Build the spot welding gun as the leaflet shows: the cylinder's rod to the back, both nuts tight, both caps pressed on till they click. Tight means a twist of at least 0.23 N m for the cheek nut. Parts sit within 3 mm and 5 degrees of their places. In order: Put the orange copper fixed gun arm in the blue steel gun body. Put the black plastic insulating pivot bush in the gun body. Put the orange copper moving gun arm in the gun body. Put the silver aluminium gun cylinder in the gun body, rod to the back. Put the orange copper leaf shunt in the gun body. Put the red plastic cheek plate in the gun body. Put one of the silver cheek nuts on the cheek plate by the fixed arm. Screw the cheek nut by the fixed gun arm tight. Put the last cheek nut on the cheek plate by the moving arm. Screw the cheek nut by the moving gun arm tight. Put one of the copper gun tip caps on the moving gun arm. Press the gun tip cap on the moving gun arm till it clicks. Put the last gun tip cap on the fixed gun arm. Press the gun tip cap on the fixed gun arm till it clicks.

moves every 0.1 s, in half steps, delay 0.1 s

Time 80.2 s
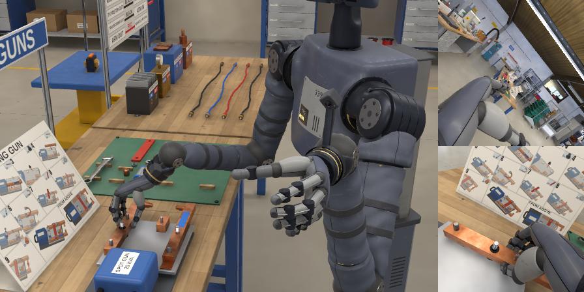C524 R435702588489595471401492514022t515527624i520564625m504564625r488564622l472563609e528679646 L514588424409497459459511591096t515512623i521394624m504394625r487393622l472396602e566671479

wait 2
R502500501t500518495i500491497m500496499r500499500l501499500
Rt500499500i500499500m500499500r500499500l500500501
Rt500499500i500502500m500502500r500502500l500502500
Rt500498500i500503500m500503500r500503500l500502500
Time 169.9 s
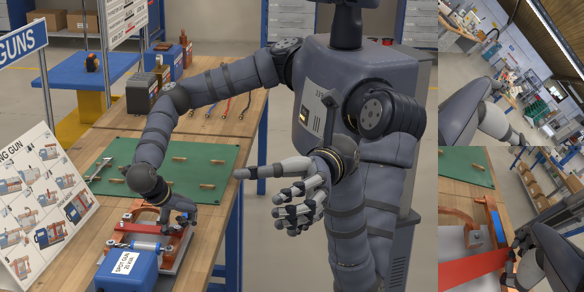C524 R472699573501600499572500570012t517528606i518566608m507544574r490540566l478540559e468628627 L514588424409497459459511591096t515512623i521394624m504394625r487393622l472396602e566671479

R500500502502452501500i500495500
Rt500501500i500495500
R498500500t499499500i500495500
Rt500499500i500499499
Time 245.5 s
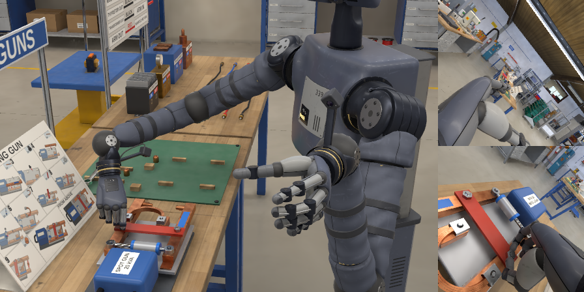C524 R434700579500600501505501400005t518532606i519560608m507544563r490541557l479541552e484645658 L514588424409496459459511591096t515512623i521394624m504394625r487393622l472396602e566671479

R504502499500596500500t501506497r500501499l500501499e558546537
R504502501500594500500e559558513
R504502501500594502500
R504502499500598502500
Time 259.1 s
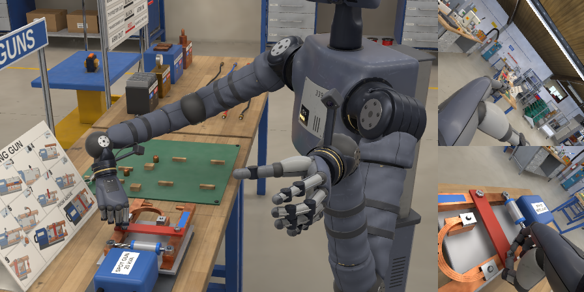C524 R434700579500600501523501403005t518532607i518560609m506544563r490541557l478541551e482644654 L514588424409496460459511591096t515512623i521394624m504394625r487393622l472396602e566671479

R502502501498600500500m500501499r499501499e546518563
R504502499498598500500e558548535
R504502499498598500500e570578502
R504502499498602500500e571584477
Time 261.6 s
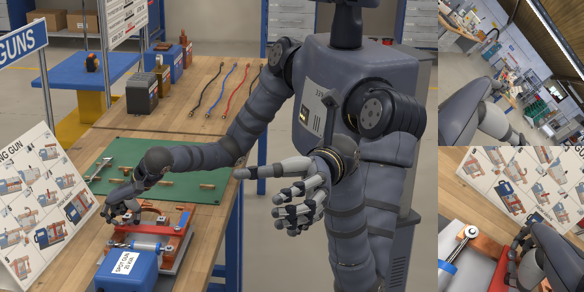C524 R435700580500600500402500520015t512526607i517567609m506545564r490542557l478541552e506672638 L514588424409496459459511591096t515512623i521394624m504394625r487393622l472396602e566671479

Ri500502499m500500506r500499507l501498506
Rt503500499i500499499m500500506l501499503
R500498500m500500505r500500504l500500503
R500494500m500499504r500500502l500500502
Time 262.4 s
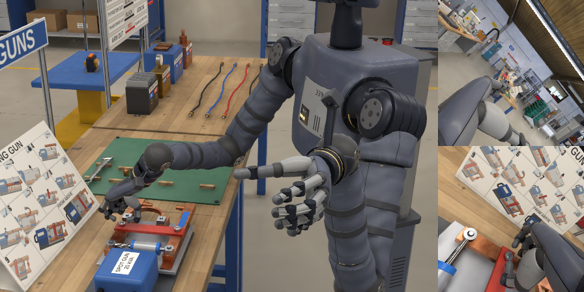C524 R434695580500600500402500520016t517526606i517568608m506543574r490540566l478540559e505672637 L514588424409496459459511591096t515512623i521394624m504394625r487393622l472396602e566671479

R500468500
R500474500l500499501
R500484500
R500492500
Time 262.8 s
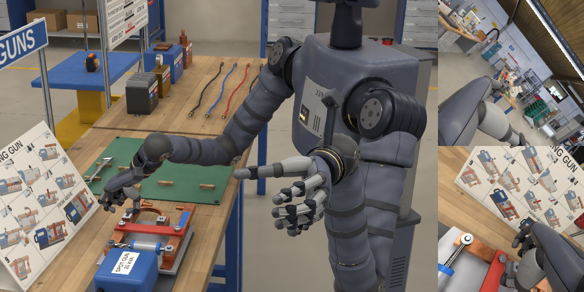C524 R435690580500600500402500520016t517526606i517568608m506543574r490540566l479539560e503671636 L514588424409496459459511591096t515512623i521394624m504394625r487393622l472396602e566671479

hold
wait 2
Rt501499502i500502503
Rt501492511i498511513
Rt501479517i497525517
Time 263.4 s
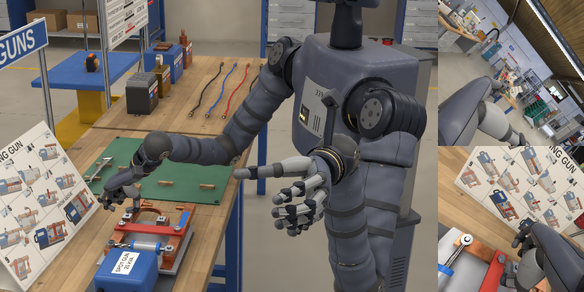C524 R434690580500600500402500520019t517524609i516572612m506543574r490540566l478539560e503671636 L514588424409496459459511591096t515512623i521394624m504394625r487393622l472396602e566671479

Rt501469515i499532512
Rt499471506i501522504
Rt498483500i501511499
Rt497493499i500504499
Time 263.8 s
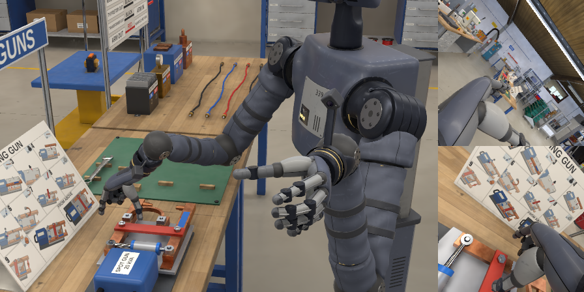C524 R434690580500600500402500520065t518493624i515602625m506543574r490540566l478539560e503671636 L514588424409496459459511591096t515512623i521394624m504394625r487393622l472396602e566671479

Rt498497499
hold
R500500502t500505501i500499500
R501500512t500514502i500490502
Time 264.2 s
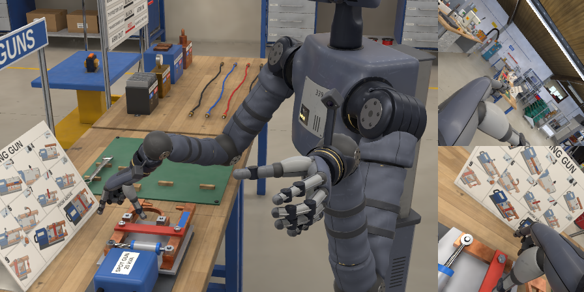C524 R434690580500600500402500520072t515488623i515606624m506543574r490540566l478539560e503671636 L514588424409496459459511591096t515512623i521394624m504394625r487393622l472396602e566671479

R502500526496502501500t500515502i500489502
R504500552490502502500i500485501
R505500581486504503500t500505500i500488500e533500578
R507500599484504504500i500490500
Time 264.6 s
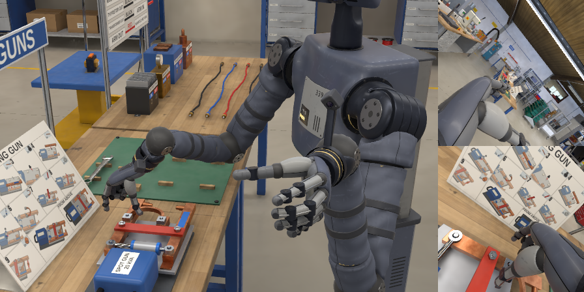C524 R435690590498600494402500522047t515505627i515589626m506543574r490540566l478539560e508671647 L514588424409497459459510591096t515512623i521394624m504394625r487393622l472396602e566671479

R509500607484504504500t500501498i500489500
R508502609482504502500t500507499i500488500
R508502609482504502500t500510500i500489500
R508500609482504504500t500511500i500495500
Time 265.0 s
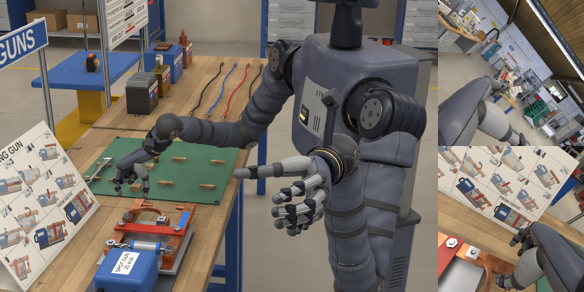C524 R437690610496598483403500524038t515508625i515577626m506543574r490540566l478539560e518669662 L514588424409496460459511591096t515512623i521394624m504394625r487393622l472396602e566671479

R508500609483506506500t500511500i500497500
R510504611482506504500t499500500i500496500
R510506611484504504500t500508499i501487498m500500499r500500498l500501498
R508506609485504506500t500503500i500499500m500500501r500499500l501500500
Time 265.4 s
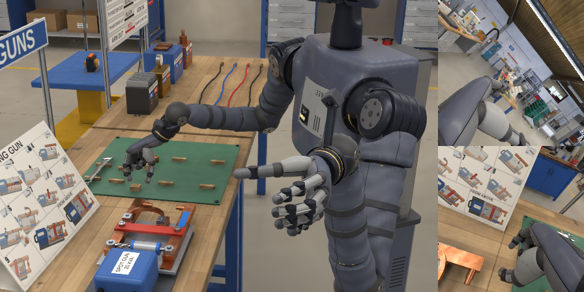C524 R439690637491595469404500528025t515517625i516569625m506543574r490540566l478539560e537661682 L514588424409496459459511591096t515512623i521394624m504394625r487393622l472396602e566671479

R507508607483506506500i499503500m500500501
R508510609482506504500t500501500r500500501
R510510609482506504500
R510510609485504506500i500501500
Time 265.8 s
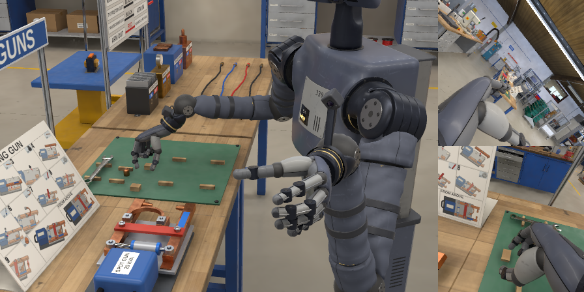C524 R441692660486589457405501531022t515521624i515572625m506543575r490540566l479539560e550655688 L514588424409496459459511591096t515512623i521394624m504394625r487393622l472396602e566671479

R508512609485504506500
R508514609483506506500
R509516607483506506500
R509516607483504506500
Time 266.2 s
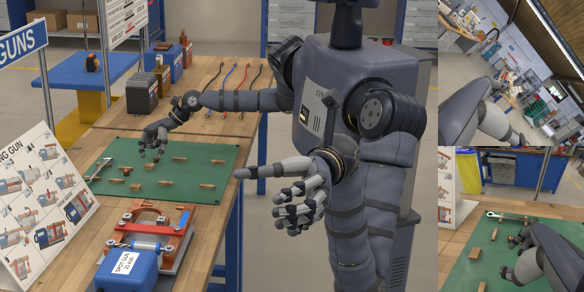C524 R443695683481583447406500535022t515522624i515572625m506543575r490540566l479539560e554651691 L514588424409496459459511591096t515512623i521394624m504394625r487393622l472396602e566671479

R509518605483504506500
R508520601485504506500
R508520595487504505500
R506516575489504505500
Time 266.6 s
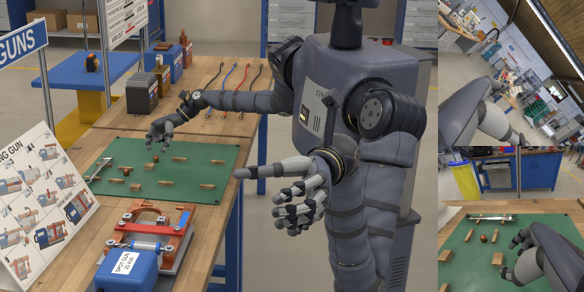C524 R444698705475575438407500537022t515522624i515572625m506543575r490540566l479539560e548653689 L514588424409496459459511591096t515512623i521394624m504394625r487393622l472396602e566671479

R504512550493502504500
R502504526
R500500510
hold
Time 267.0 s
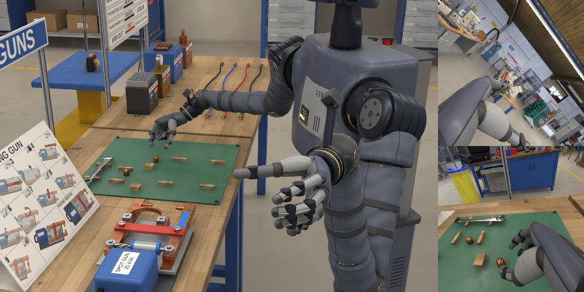C524 R445700712473572436407500538022t515522624i515572625m506543575r490540566l479539560e544653689 L514588424409496459459511591096t515512623i521394624m504394625r487393622l472396602e566671479

hold
R499506496
R499512494
R497518488500502498500
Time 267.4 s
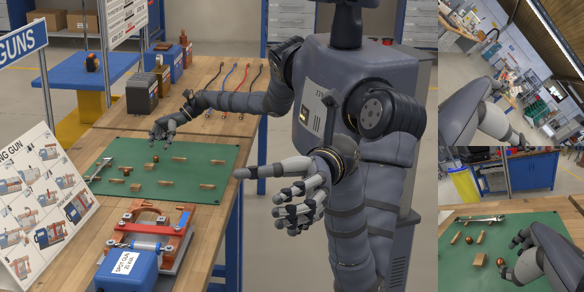C524 R445700712474572436407500538022t515522624i515572625m506543575r490540566l479539560e544653689 L514588424409496459459511591096t515512623i521394624m504394625r487393622l472396602e566671479

R496524484
R494528483
R494526485
R495522487
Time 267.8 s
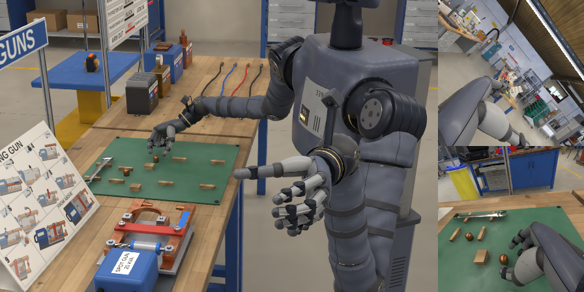C524 R443706708474572436408501539022t515522624i515572625m506543575r490540566l479539560e542656687 L514588424409496459459511591096t515512623i521394624m504394625r487393622l472396602e566671479

R495520489
R496512493
R499508494
hold
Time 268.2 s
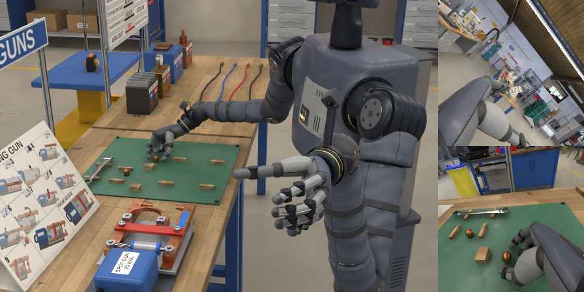C524 R443709706474572436408501539022t515522624i515572625m506543575r490540566l479539560e542658685 L514588424409496459459511591096t515512623i521394624m504394625r487393622l472396602e566671479

hold
Rt500504500i500495500
Rt500505500
Ri500495500
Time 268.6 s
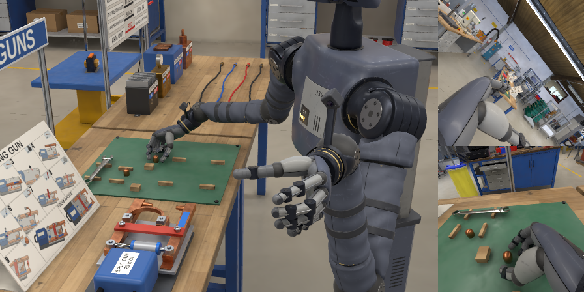C524 R443710706474572436408501539019t515523624i515570626m506543575r490540566l479539560e542658685 L514588424409496459459511591096t515512623i521394624m504394625r487393622l472396602e566671479

Rt500504500i500494500
Rt500504500i500494500
Ri500494500
Rt499504500i500494500
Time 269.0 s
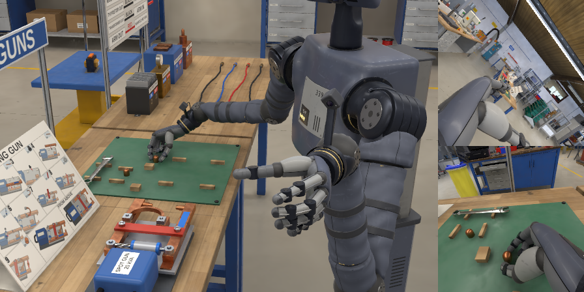C524 R443709706474572436408501539010t515528624i515564626m506543575r490540566l479539560e542658685 L514588424409496459459511591096t515512623i521394624m504394625r487393622l472396602e566671479

Rt500504500i501494500
Rt500501500i501497499
Rt500505498i501493497m500500498r500500499l500501499
Rt501510497i501490496m500500497r500500497l500500497
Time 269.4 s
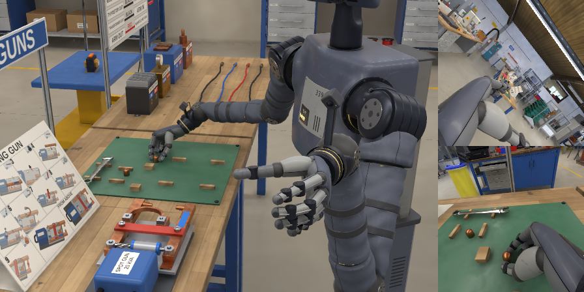C524 R443709706474572436408501539008t515529625i516561626m506543574r490540566l479539560e542658685 L514588424409496459459511591096t515512623i521394624m504394625r487393622l472396602e566671479

hold
Rt501511497m500500497r500500497l501500497
Rm500500497r500500497l501501497
Rm500500497
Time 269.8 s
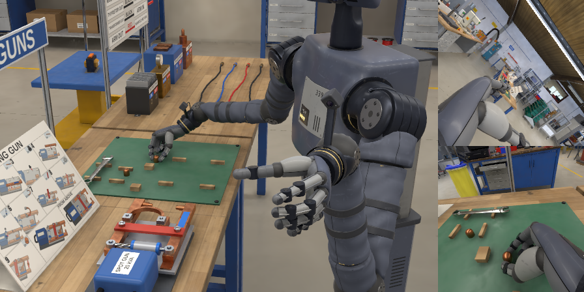C524 R443710706474572436408501539007t515530624i516560625m506543571r490540563l479539556e542658685 L514588424409496459459511591096t515512623i521394624m504394625r487393622l472396602e566671479

Rm500500497r500500497l500500498
Rm500500497r500500497l500500498
R500498500
R500494500m500500497r500501497l500501498
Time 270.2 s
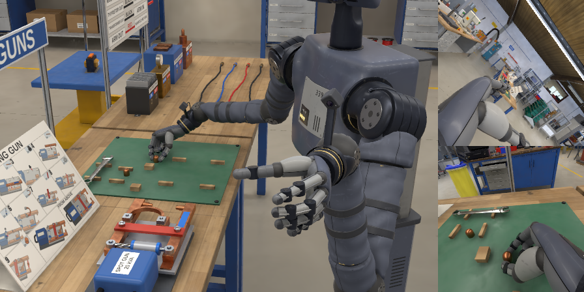C524 R443710706474572436408501539007t515530624i516560625m506544567r490540559l479540554e542658685 L514588424409496459459511591096t515512623i521394624m504394625r487393622l472396602e566671479

R500488500
R500484500
R500476500m500501498r500501499l500501499
R500468500
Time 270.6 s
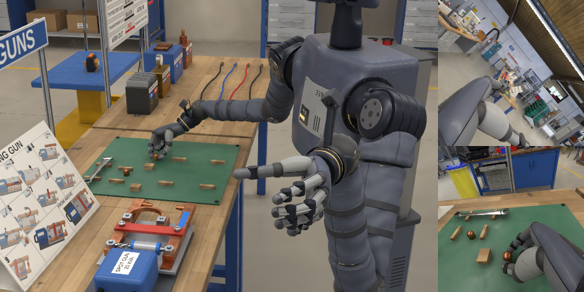C524 R443707706474572436408501539007t515530624i516560625m506544565r490541557l479541552e542657686 L514588424409496459459511591096t515512623i521394624m504394625r487393622l472396602e566671479

R500464500
R502466500498500500500t502510498m500501499r499501499
R500474500
R500484500
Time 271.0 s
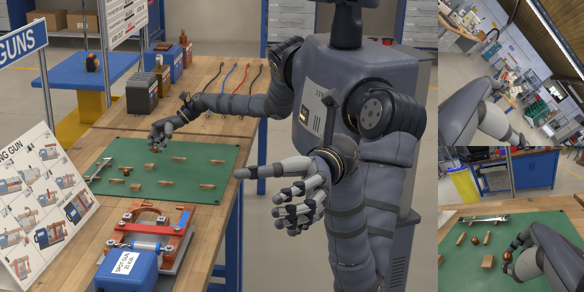C524 R443699706473572436408501539008t515530624i516560625m507545563r490542556l478541551e545655688 L514588424409496459459511591096t515512623i521394624m504394625r487393622l472396602e566671479

R500492500
hold
hold
hold
R502496491504496501500e508492506
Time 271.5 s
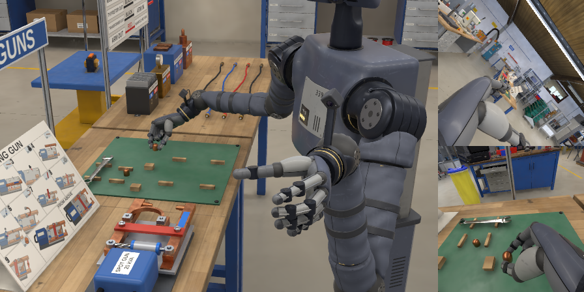C524 R443698706473572436408501539008t516530624i516560625m507546563r490542556l478541551e546654688 L514588424409496459459511591096t515512623i521394624m504394625r487393622l472396602e566671479

R503494479510492500500e514490509
R503490462518486498500
R504486448524482498500
R506484439529478499500
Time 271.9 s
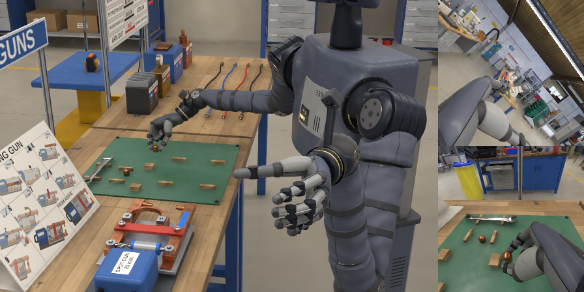C524 R443697699480580443405497530008t516530624i516560625m507546563r490542556l478541551e550652690 L514588424409496459459511591096t515512623i521394624m504394625r487393622l472396602e566671479

R509484436529476501500
R509484434528476504500
R507486435528476504500
R507488437528474506500
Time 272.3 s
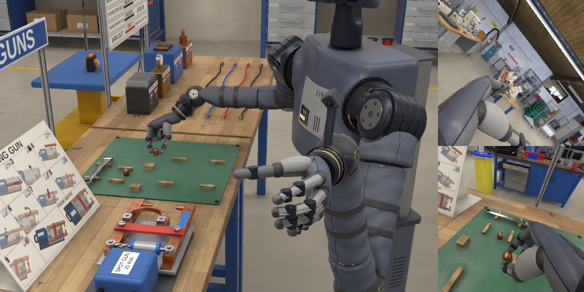C524 R445694687487589457401492514008t516530624i516560625m507546563r490542556l478541551e553650692 L514588424409496459459511591096t515512623i521394624m504394625r487393622l472396602e566671479

R509488436529474508500
R509490436527474508500
R510492438525474510500
R510494438526474512500
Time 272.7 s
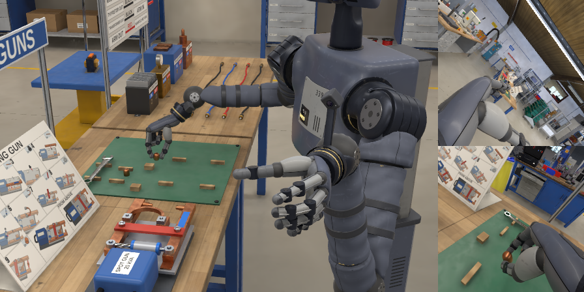C524 R447692674488596474401486492008t516530624i516560625m507546563r490542556l478541551e555647693 L514588424409496459459511591096t515512623i521394624m504394625r487393622l472396602e566671479

R510496438526476512500
R510496438524474515500
R510496440522474515500
R512498439520474516500
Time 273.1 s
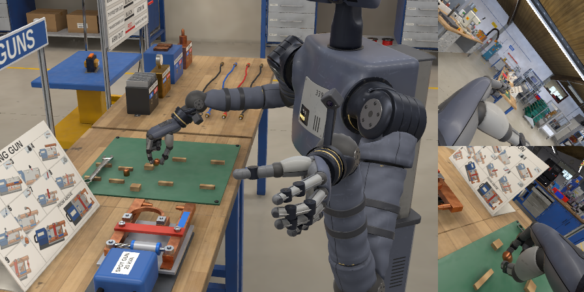C524 R449691661482598490407480470008t516530624i516560625m507546563r490542556l478541551e557647693 L514588424409497459459511591096t515512623i521394624m504394625r487393622l472396602e566671479

R512498439521474518500
R511500442519472520500
R511500442519472520500
R513500443519474518500
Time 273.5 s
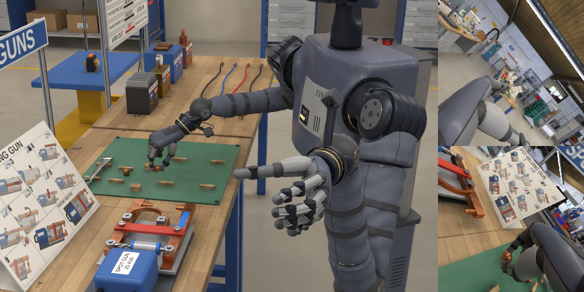C524 R450691649469595501418474448008t516530624i516560625m507546563r490542556l478541551e558649692 L514588424409496459459511591096t515512623i521394624m504394625r487393622l472396602e566671479

R511500444517474521500
R511502444515472521500
R512502446513472521500
R512502446514472523500
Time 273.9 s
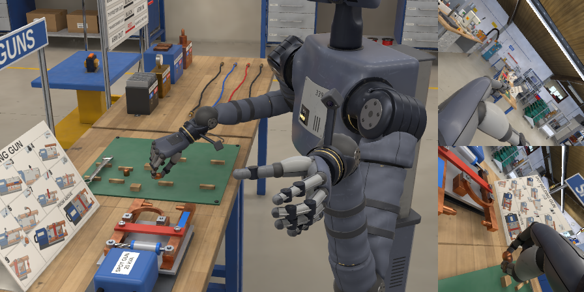C524 R452691636455589505435471430008t516530624i516560625m507546563r490542556l478541551e558650691 L514588424409496459459511591096t515512623i521394624m504394625r487393622l472396602e566671479

R512502446512472524500
R512504448511472522500
R512504448509470522500
R510506448510470524500
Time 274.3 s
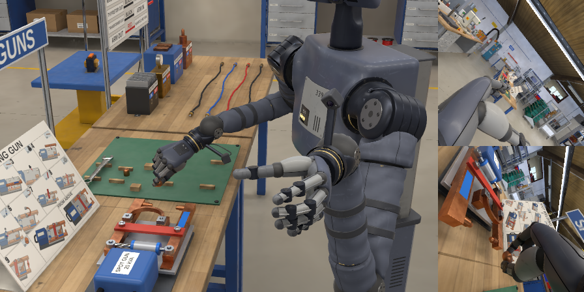C524 R454691623437578501460469414008t516530624i516560625m507546563r490542556l478541551e556650692 L514588424409496459459511591096t515512623i521394624m504394625r487393622l472396602e566671479

R509508453508472523500
R509510459507476519500
R507516468506482515500
R506524480502488510500
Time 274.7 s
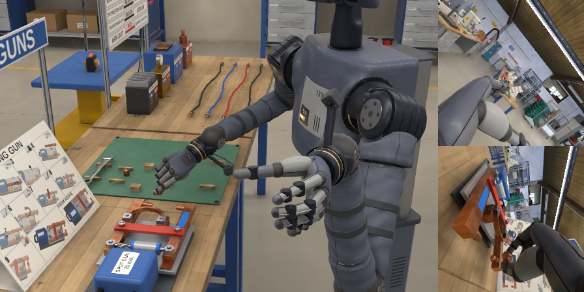C524 R455693614427569494479470407008t516530624i516560625m507546563r490542556l478541551e552649692 L514588424409497459459511591096t515512623i521394624m504394625r487393622l472396602e566671479

R502530491501494504500
R501532498
R500530498
R500524500
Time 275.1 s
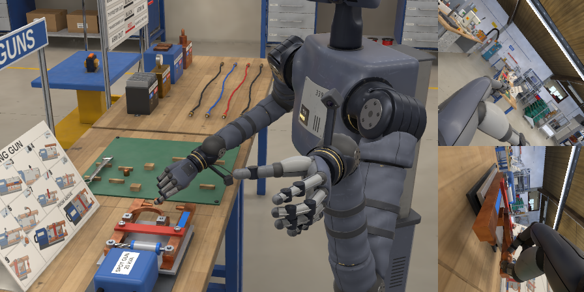C524 R456700612426566492483470406008t516530624i516560625m507546563r490542556l478541551e550651691 L514588424409497459459511591096t515512623i521394624m504394625r487393622l472396602e566671479

R500516500
hold
hold
hold
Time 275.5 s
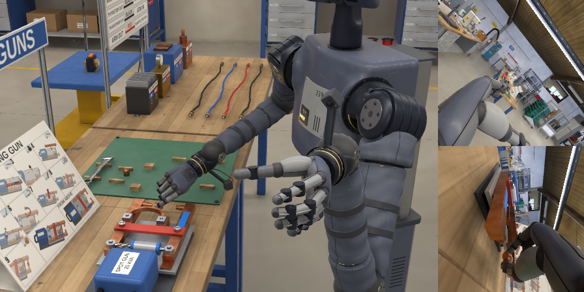C524 R456702612426566492483470406008t516530624i516560625m507546563r490542556l478541551e550652691 L514588424409496459459511591096t515512623i521394624m504394625r487393622l472396602e566671479

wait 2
R496500501
R492500502500500498500
R490498502
R490500502500500498500
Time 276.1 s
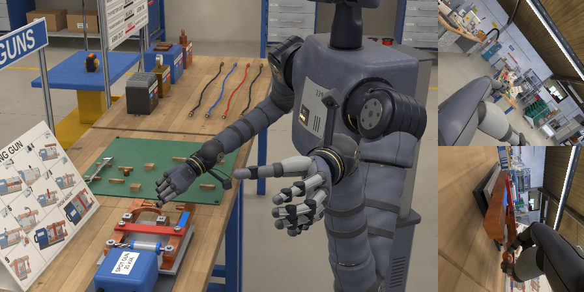C524 R455702613426567492483470406008t516530624i516560625m507546563r490542556l478541551e549652691 L514588424409496459459511591096t515512623i521394624m504394625r487393622l472396602e566671479

R490500502t500511497r500501500
R490500502
R490498500
R492498500
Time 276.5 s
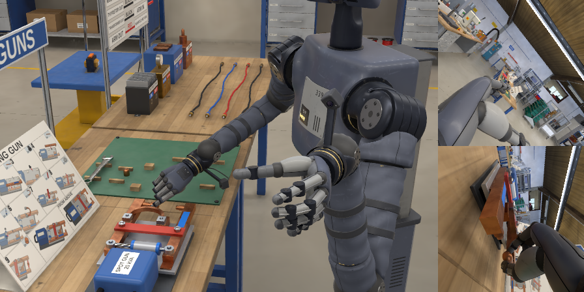C524 R452702613427567492483470406008t515530624i516560625m507546563r490543556l478541551e546651691 L514588424409496459459511591096t515512623i521394624m504394625r487393622l472396602e566671479

R496500501
hold
hold
hold
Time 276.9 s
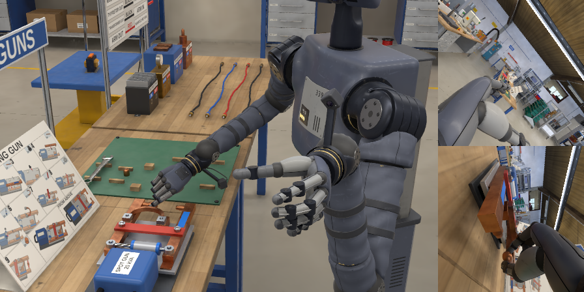C524 R452702613427567492483470406008t515530624i516560625m507546563r490543556l478541551e545651692 L514588424409496459459511591096t515512623i521394624m504394625r487393622l472396602e566671479

Rt501505499i501496499
Rt501500500i500499500
Rt500498500i500501500
Rt500497500i500502500
Rt499497500i499504500
